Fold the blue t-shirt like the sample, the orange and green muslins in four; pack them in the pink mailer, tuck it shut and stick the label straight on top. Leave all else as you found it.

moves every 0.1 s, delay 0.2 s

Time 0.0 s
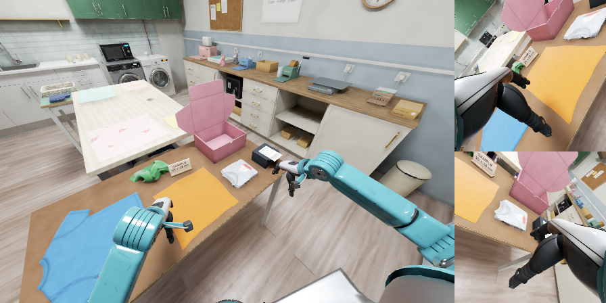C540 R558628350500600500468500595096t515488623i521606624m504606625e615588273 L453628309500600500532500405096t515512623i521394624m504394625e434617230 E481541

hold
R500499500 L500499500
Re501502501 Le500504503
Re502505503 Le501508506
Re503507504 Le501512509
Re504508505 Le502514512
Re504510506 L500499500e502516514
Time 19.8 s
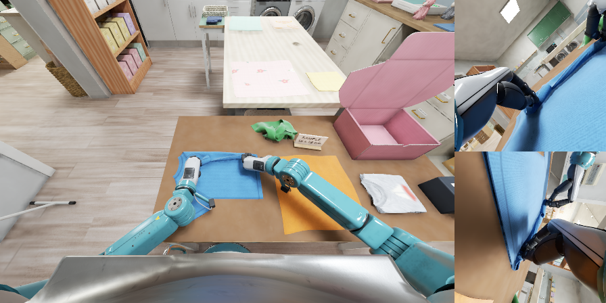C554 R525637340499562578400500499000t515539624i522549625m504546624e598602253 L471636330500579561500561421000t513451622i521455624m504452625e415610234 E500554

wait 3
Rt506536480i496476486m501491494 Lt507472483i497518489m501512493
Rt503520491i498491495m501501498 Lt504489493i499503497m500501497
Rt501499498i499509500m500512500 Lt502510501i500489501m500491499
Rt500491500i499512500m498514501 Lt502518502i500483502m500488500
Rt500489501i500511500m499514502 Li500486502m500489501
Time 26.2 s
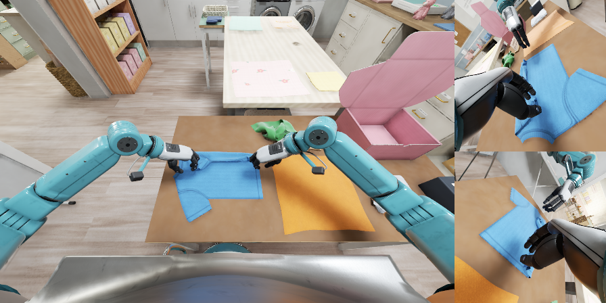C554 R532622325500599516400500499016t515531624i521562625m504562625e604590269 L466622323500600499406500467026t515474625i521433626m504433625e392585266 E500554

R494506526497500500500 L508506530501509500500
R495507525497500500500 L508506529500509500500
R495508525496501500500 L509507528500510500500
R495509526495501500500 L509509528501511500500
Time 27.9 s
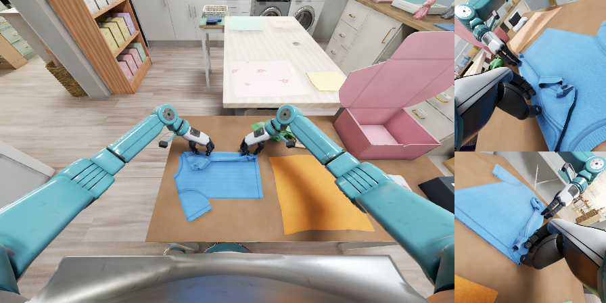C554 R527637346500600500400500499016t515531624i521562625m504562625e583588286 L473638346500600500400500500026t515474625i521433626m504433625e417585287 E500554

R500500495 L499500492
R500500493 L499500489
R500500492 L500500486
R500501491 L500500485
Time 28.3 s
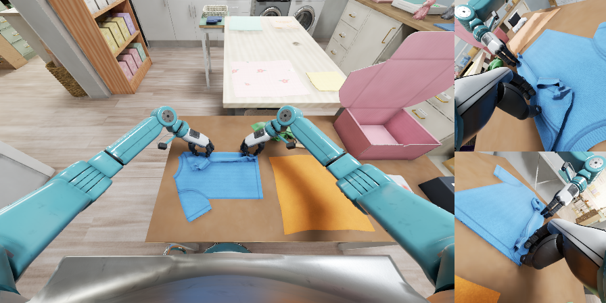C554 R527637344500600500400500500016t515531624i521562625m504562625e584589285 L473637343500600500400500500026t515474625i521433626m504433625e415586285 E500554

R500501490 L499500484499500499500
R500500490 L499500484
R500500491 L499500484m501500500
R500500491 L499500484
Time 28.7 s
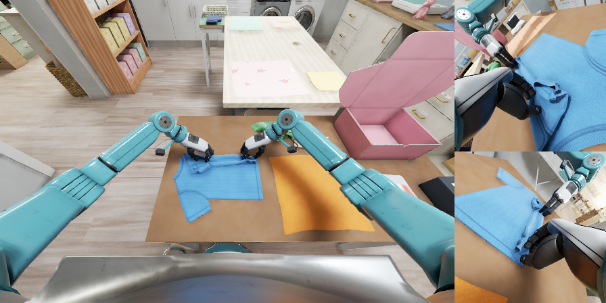C554 R527637340500600501400500500016t515531624i521562625m504562625e586590282 L473637337500600500400500500026t515474625i521433626m504433625e410588281 E500554

R500500491 L499500484
R500501491 L499500484
R500501492 L499501484
R500500492 L499501484m500499500
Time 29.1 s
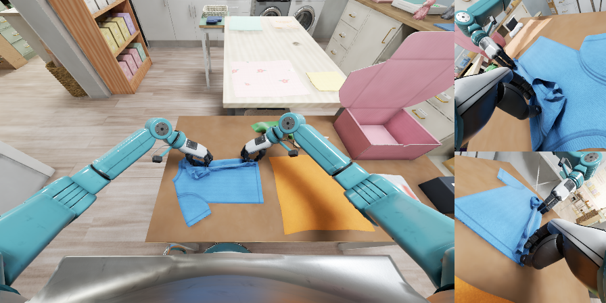C554 R527638336500600501400500500016t515531624i521562625m504562625e589592280 L473637329500600500400500499026t515474625i521433626m505433625e406590276 E500554

R500500492 L499501484
R500501492 L499501484
R500500493 L499501485
R500500494 L499500488m499500500
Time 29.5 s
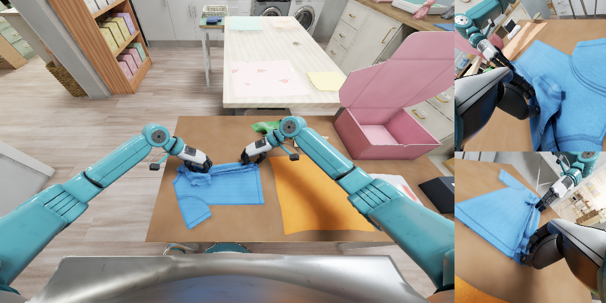C554 R527638333500600500400500500016t515532624i521562625m504562625e590593278 L472638322500600500400500499026t515474624i521433626m505432625e402591272 E500554

R500500495 L499501491
R500501497 L499501494
L500501496m500501500
hold
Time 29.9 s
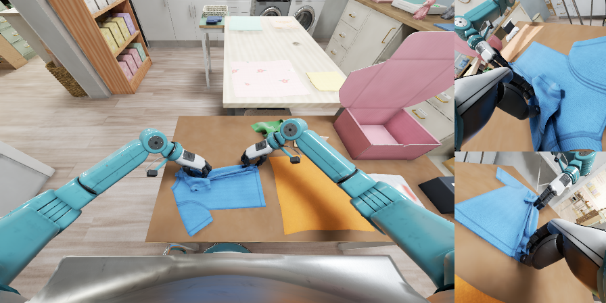C554 R527638331500600500400500500016t515532624i521562625m504562625e591593276 L472638319500600500400500499026t515474624i521433626m504432625e400591270 E500554

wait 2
Li499500500
L500500501
R500501501 L500501503
R500501503499500501500 L500502506
R500501505 L500502510m501499500
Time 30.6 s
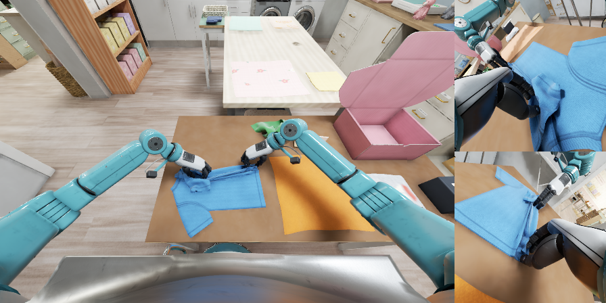C554 R527638331500600500400500500016t515532624i521562625m504562625e591593276 L472638319500600499400500500026t515474624i521433626m504433625e401591270 E500554

R500501507 L500501513501500501500i501500500
R500501508 L500500515
R500500509 L500500516
R500500509t500499500 L500500516
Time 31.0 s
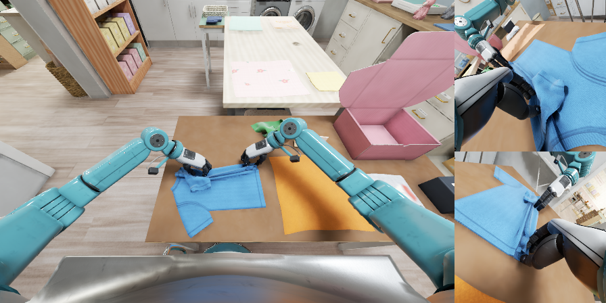C554 R527638334499600499400499499016t515532624i521562625m504562625e590593278 L472638324500600500400500500026t515474624i521433626m505432625e403591273 E500554

R500500509 L500500516
R500500509 L501500516m499500500
R500500509 L501500516
R501501509 L501500516
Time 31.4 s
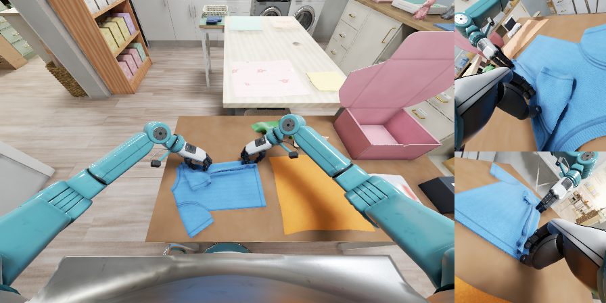C554 R527638337499600499400499499016t515531624i521562625m504562625e588591281 L472638330500600500400500500026t515474624i521433626m505432625e407590277 E500554

R500501509 L501500516
R500500509 L501500516
R500500509 L501500517
R500500509 L501500517
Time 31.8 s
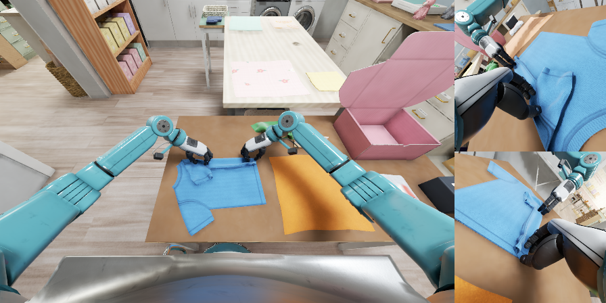C554 R527638341499600499400499499016t515531624i521562625m504562625e585590283 L472638338500600500400500500026t515474625i521433626m504432625e411588281 E500554

R500500508 L502500515
R500500507 L502500513
R500500506 L501500511
R500500505 L501500508
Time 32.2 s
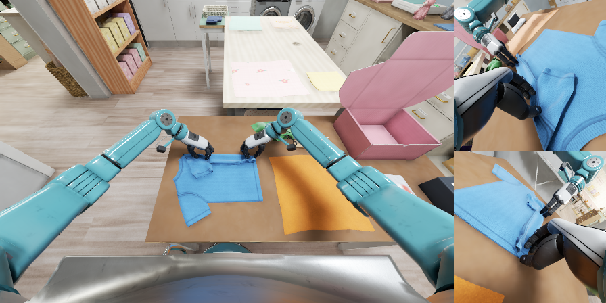C554 R527638344499600499400499499016t515531624i521562625m504562625e583589285 L473638343500600500400500500026t515474625i521433626m504432625e415586285 E500554

R500500503 L501500506
hold
hold
hold
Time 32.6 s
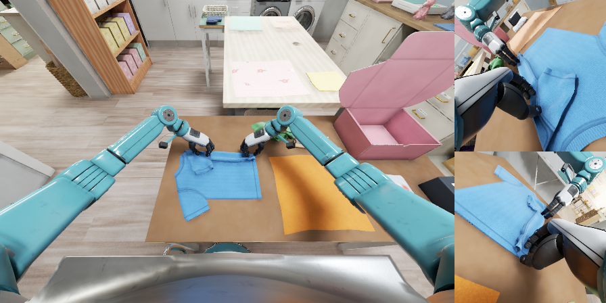C554 R527638346499600499400499499016t515531624i521562625m504562625e582588286 L473638347500600500400500500026t515474625i521433626m504432625e417586287 E500554

hold
R500495500 L500495500
R500489500500501499500 L500490499
R500483500 L500484499500500499500
R500480498 L499480497
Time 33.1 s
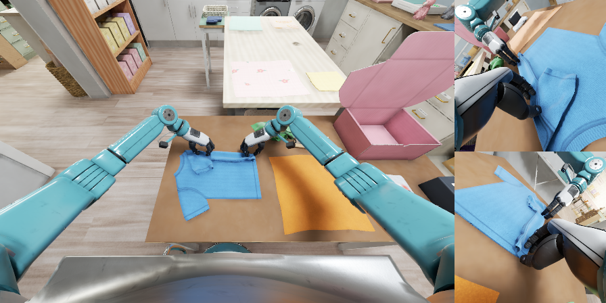C554 R527637346500600499400500500016t515531624i521562625m504562625e583588286 L473637346500600500400500500026t515474625i521433626m504432625e417585287 E500554

R500479493 L499478491
R500480487 L500479484
R500484481 L500484478e482498491
R500488478 L500489475
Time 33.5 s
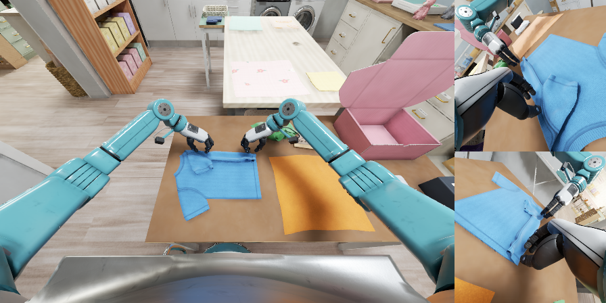C554 R527629344500600500400500500016t515531624i521562625m504562625e586587286 L473629344500600500400500499026t515474625i521433626m504432625e412584286 E500554

R500493480 L500493478
R499497485 L500496483
R500499492 L500498491
hold
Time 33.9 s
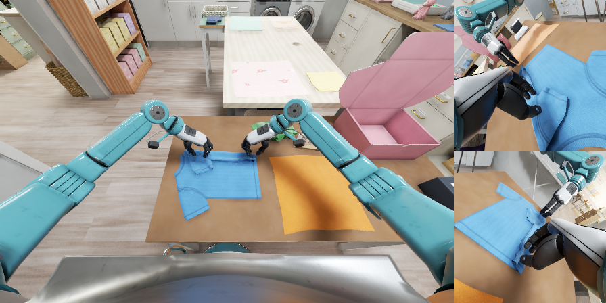C554 R527624336501600500400501500016t515531624i521562625m504562625e591588282 L473624335500600501400500499026t515474625i521433626m504432625e406585281 E500554

hold
hold
Lt500501500i499498500m500501500
Lt500509502i499489502m501507496
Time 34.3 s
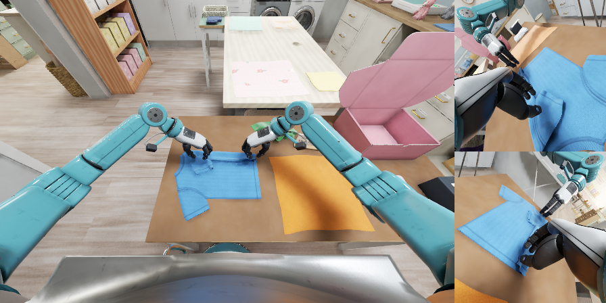C554 R527624334500600499400500500016t515531624i521562625m504562625e591589281 L473624333500600500400500500026t515474625i521433626m504432625e405585281 E500554

Lt500523502i497475502m501521477
R500500500501500500500 Lt500532499i495468499m502523461
Lt500530497i495473496m500514458
R500500500 Li498484496
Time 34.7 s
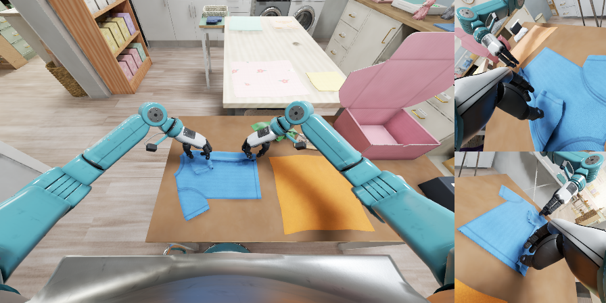C554 R527624334500600500400500500016t515531624i521562625m504562625e591589281 L473624333500600500400500500054t515499626i518405627m505455595e405585281 E500554

Li498494498m501500488
Lm501501495
hold
Ri500502501 Lm500500498
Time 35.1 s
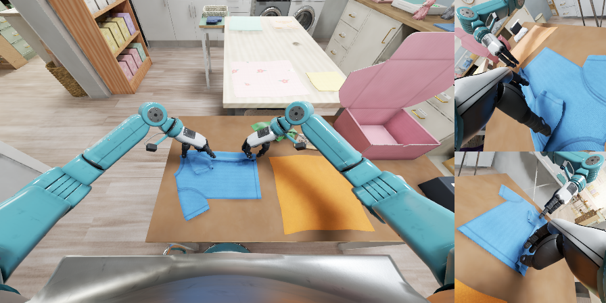C554 R527624334500600500400500500016t515531624i521562625m504562625e592589281 L473624333500600500400500500072t515512623i516395624m506456576e405585281 E500554

Rt500490502i499513503m500493494
Rt500475502i497528502m501482476
Rt500464500i495537498m502481459
Rt500466497i495530495m502490459
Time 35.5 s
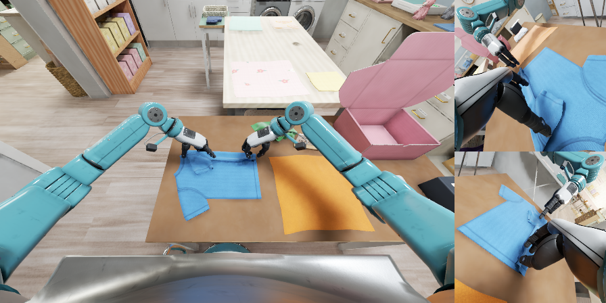C554 R527624335500600500400500500028t515522626i520575628m504553617e592589281 L473624333500600500400500500072t515512623i515395624m506456574e405585281 E500554

hold
Rm500501489
Rm500501496
Ri500501500m500500498
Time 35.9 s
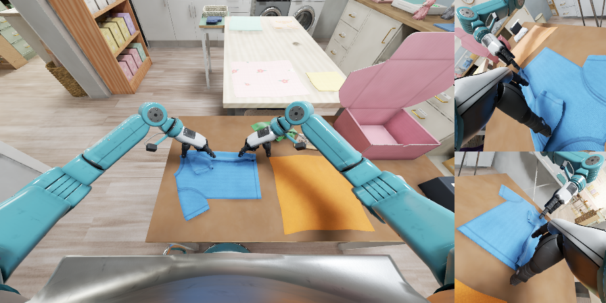C554 R527624335500600500400500500070t515489623i515605624m506543576e592589281 L473624333500600500400500500072t515512623i515395624m506456574e405585281 E500554

hold
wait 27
R500500494502500500500t500504501i500489502 L500500497t500491501i500505501
R500500486504500500500t500510501i500484502 L500500493500499500500t500485501i500510501
R500500476506500500500t500513501i500484501 L500501488500497500500t500485501i500512501
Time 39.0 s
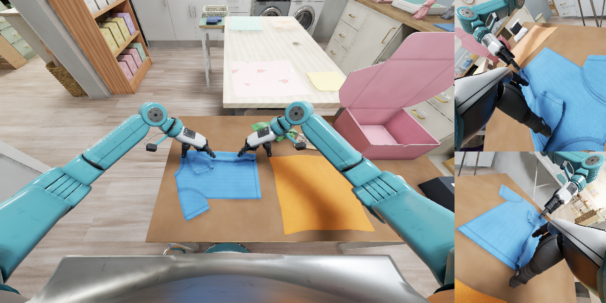C554 R527624334500600501400500500071t515488623i515605624m506543574e592589280 L473624333500600500400500500072t515512623i515395624m506456574e405585281 E500554

R500500470508500500500t500513500i500488500 L500501484500496500500t500487500i500513500
R501501465510500500500t500511500i500489500 L499501481500495500500t500487500i500513500
R501502463511499500500t500512500i500488500 L499501479500495500500t500486500i500513500
R500502464511499500500t500513500i500488500 L499502478500495500500t500487500i500513500
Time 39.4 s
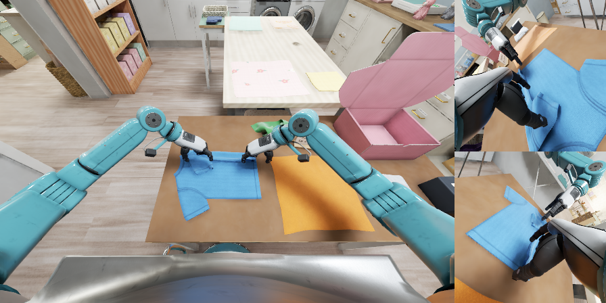C554 R527624322501599513400500501045t515504624i515585625m506543574e600592270 L473624326500600500400500494043t515492624i515413625m506456574e401586276 E500554

R500502466511500500500t500511500i500488500 L500503478500495500500t500489500i500512500
R500503469510500501500t500510500i500488500 L500504478500494500500t500491500i500512500
R500503472509499501500t500509500i500495500 L500504478500494500500t500492500i500510500
R500503475508499500500t501509500i500495500 L499504479501494500500t501498500i500505500
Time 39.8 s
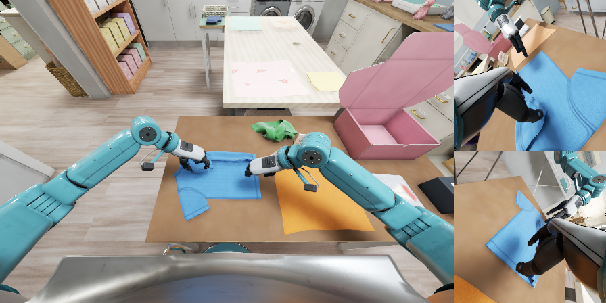C554 R527625310500596527400500500026t515516624i515572626m506543574e608594257 L473625318500600501401500487023t515479624i515426625m506456574e396588269 E500554

R500504477508500500500t500502500i500495499 L499504479501495501500t501497500i500504500
R499504480507500500500t501513497i502482495m500500498 L500504479500495500500
R500504483506500500500t500503500i500499500m500501500 L500505479500495500500t500489497i501511497m500500498
R500505486505500500500t501508499i501496499m500500499 L500506479501494500500t500499500i500501500m500500501
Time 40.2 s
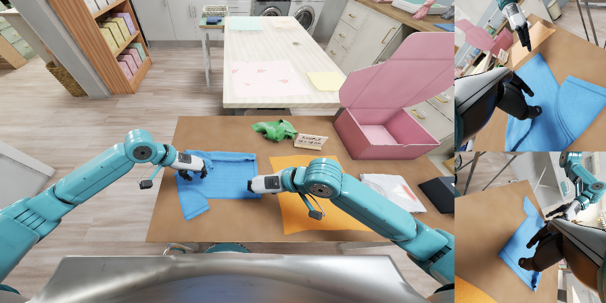C554 R527626299500592540400500500012t515526624i516561624m506543574e612594247 L473627308500600502402500478014t515474624i515434625m506456574e392589262 E500554

R500506488505500500500t500498501i499509502m500500501 L500506479501494501500t500493498i501507498m500500499
R500505490504500500500 L500505479501494501500t500503501i499495501m500500501
R500505493 L500506480501495500500
R500506496501500500500 L500506480501495500500
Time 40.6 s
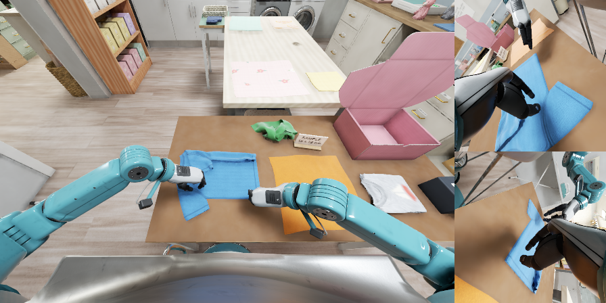C554 R527628295500589546400500500007t516530624i516561624m506544574e613594240 L473629301499600503404500471006t515468623i516439624m506456573e390590255 E500554

R500507498501500500500 L500506480502494501500
R500509501 L500508480502494501500
R500512504 L500510480502494501500
R500513507 L500510482503495501500
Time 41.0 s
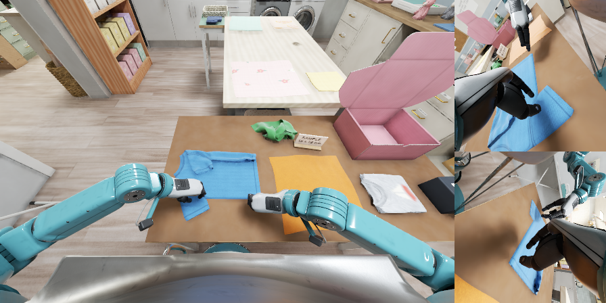C554 R527631293500588548400500500011t515529624i516565625m506544574e613594238 L473632292498600505407500463011t515471624i515435625m506456574e388591247 E500554

R500513508 L501508484503496501500
R500510507 L501506488502496501500
R500507505 L501505492501497501500
L500503496
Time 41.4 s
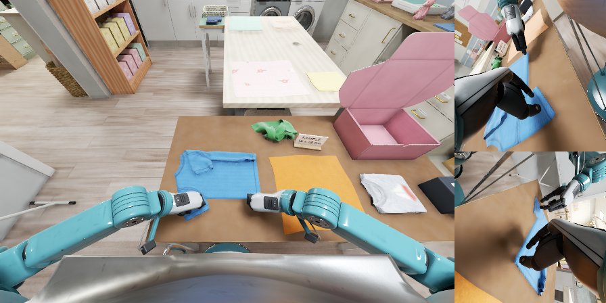C554 R527636296500588548400500500011t515529624i516565625m506544574e612595238 L473636285496600509410500456011t515471624i515435625m506456574e388593239 E500554

R500502501
hold
R500500500
hold
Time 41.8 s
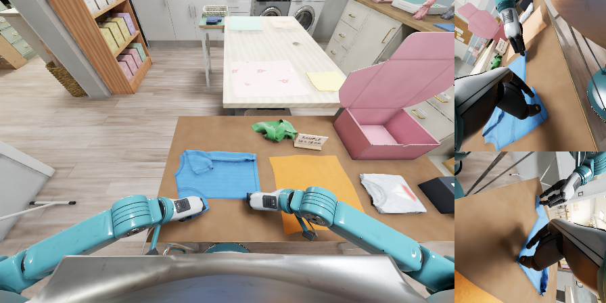C554 R527637297499588548400499500011t515529624i516565625m506544574e612595239 L473637283495599509411500454011t515471624i515435625m506456574e389594238 E500554

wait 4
R499502501 L500502500
R499504502 L500504500
R498504503 L500505500
R498504502 L500505501
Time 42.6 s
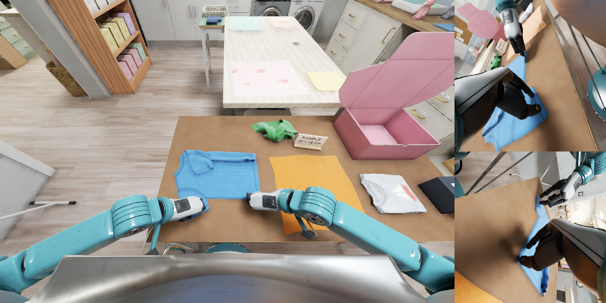C554 R527638297500588548400500500011t515529624i516565625m506544574e612595239 L473638283495599509411500454011t515471624i515435625m506456574e389594238 E500554

R499504502 L500505501
R500503502 L500504500
R500502502 L500503500
R500502501 L499503500
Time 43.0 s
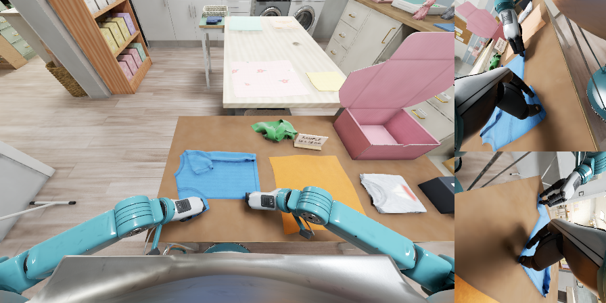C554 R527640298499588548400500500011t515529624i516565625m506544574e611596239 L473639284495599509411500454011t515471624i515435625m506456574e389594237 E500554

R500502501 L499503500
R500503501 L499504500
Lt500501501i500499501
Ri499501501
L499503500
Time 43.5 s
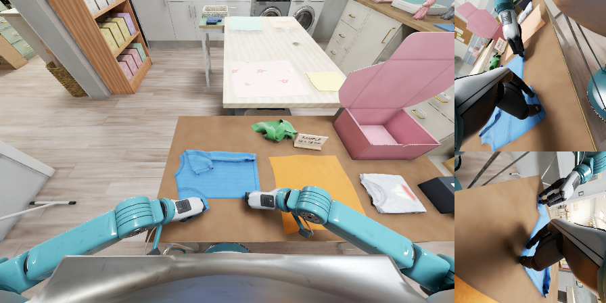C554 R526640299499588548400499500011t515528624i515564625m506544574e611596240 L473640284495599510411500454010t515471624i515435625m506456574e389594237 E500554

Rt501500501i499502501
Lt500502500
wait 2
Ri500502500 Li499498500
Rt502499500
R500502501t501506500i501494500 Lt500495500i500505500
R499502501i501494500 Li500504500
R498503501t501506500i501494500 L499503501t500495500i500505500
R498503500t501506499i501492499 L499503500t500495500i501506500
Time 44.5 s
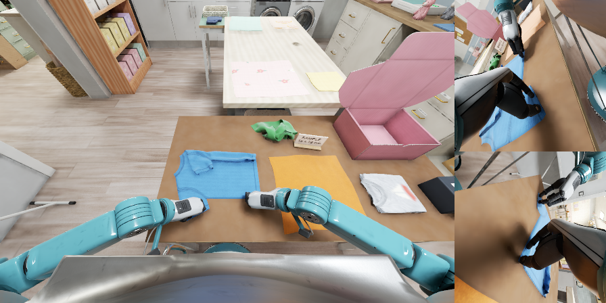C554 R526640299499588548400499500006t514532625i515563626m506544574e610596240 L473640284496599510411500454008t515469624i515437626m506456574e389594237 E500554

R498503500t501506500 Lt500495500
R498503500i501493500 Li501506500
R498503500t501505500i501494500 Lt500495500i501507500
R498504500t501506499i501494499 Lt500495500i501507500
